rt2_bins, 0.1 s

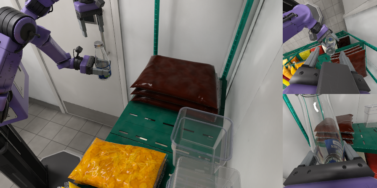R 520 -56 1120, 90 -39 -21, -40 -92 1, 75. L 491 -31 1305, -1 0 -100, 98 22 0, 68. Camera 378 -842 1649, 28 68 -68, 92 -40 -2

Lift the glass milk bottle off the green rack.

0 128 128 128 128 128 128 79 130 128 126 128 128 123 71
